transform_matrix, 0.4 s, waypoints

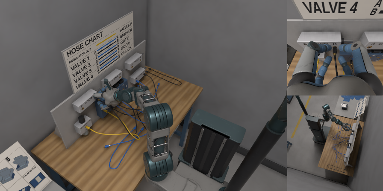R -110 -642 285, -1 -84 -54, -70 38 -60, 37, tips 0 -28 157, 28 0 157, 0 28 157, -28 0 157. Base. Camera 506 41 1146, -61 -39 -69, -54 84 1
matrix: -0.711 -0.703 -0.005 -0.110 -0.374 0.385 -0.844 -0.642 0.596 -0.598 -0.537 0.285; gripper: 0.037; thumb: 0.000 -0.028 0.157; index: 0.028 0.000 0.157; middle: 0.000 0.028 0.157; ring: -0.028 0.000 0.157
base: 0.000 0.000 0.000

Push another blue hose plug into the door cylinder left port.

matrix: -0.712 -0.703 -0.007 -0.071 -0.425 0.439 -0.791 -0.581 0.559 -0.560 -0.611 0.315; middle: 0.000 0.027 0.157
